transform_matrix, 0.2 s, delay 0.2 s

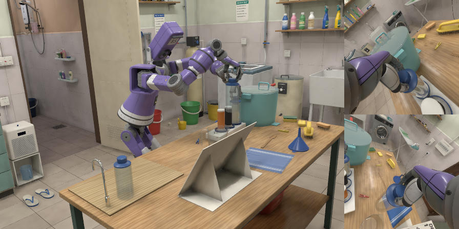R 585 -204 420, 0 0 -100, 94 34 0, 37, tips 15 21 124, 24 72 125, 6 73 125, -10 42 56. L 571 153 228, 0 1 -100, -67 -74 0, 38, tips 16 -19 124, 24 -71 125, 6 -71 125, -10 -40 62. Base. Camera 756 -1975 742, -28 92 -28, 96 28 -5
right matrix: -0.342 0.940 0.002 0.585 0.940 0.342 -0.004 -0.204 -0.004 0.001 -1.000 0.420; gripper: 0.037; thumb: 0.015 0.021 0.124; index: 0.024 0.072 0.125; middle: 0.006 0.073 0.125; ring: -0.010 0.042 0.056
left matrix: 0.744 -0.668 -0.001 0.571 -0.668 -0.744 0.007 0.153 -0.005 -0.005 -1.000 0.228; gripper: 0.038; thumb: 0.016 -0.019 0.124; index: 0.024 -0.071 0.125; middle: 0.006 -0.071 0.125; ring: -0.010 -0.040 0.062
base: 0.000 0.000 0.000

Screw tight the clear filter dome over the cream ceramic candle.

right matrix: -0.341 0.940 0.002 0.585 0.940 0.341 -0.005 -0.204 -0.005 0.001 -1.000 0.421; gripper: 0.022; thumb: 0.016 0.038 0.121; index: 0.022 0.063 0.123; middle: 0.006 0.063 0.122; ring: -0.010 0.041 0.057
left matrix: -0.002 -1.000 -0.004 0.571 -1.000 0.002 -0.004 0.153 0.004 0.004 -1.000 0.228; gripper: 0.022; thumb: 0.016 -0.036 0.121; index: 0.023 -0.063 0.123; middle: 0.006 -0.064 0.123; ring: -0.010 -0.041 0.058
